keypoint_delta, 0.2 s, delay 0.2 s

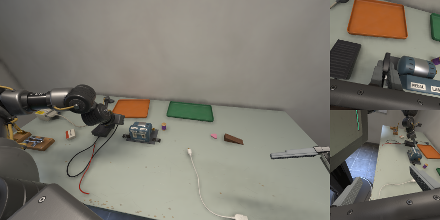R 255 280 110, -87 46 19, 2 -35 94, 110. L -243 461 510, 11 75 65, 99 1 -17, 12. Base. Camera 574, 0 60 80, 100 0 0

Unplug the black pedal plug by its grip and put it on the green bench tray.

R497497493500502502500500501 L497497494489499503513499499 B500500500
